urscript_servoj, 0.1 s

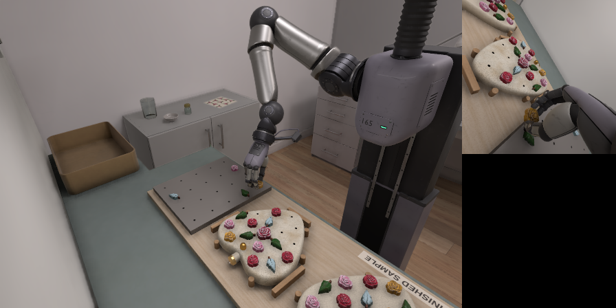R joints 151 49 1 141 25 28 -82, 387 -171 98, 0 0 -100, 95 32 0, 19, tips 13 23 104, 20 56 105, 5 54 105, -9 36 47. Torso joints 835. Base. Camera 808 309 569, -49 -71 -51, -81 59 -5
servoj([2.6273, 0.8606, 0.0115, 2.4568, 0.4441, 0.4931, -1.4301])
rq_move(194)
set_thumb([0.013, 0.023, 0.104])
set_index([0.020, 0.056, 0.105])
set_middle([0.005, 0.054, 0.105])
set_ring([-0.009, 0.036, 0.047])
set_torso([0.835])
set_base([0.000, 0.000, 0.0000])

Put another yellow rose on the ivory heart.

servoj([2.5537, 0.7968, 0.1024, 2.4376, 0.3991, 0.3890, -1.4790])
rq_move(243)
set_thumb([0.014, 0.032, 0.102])
set_index([0.020, 0.052, 0.104])
set_middle([0.005, 0.050, 0.104])
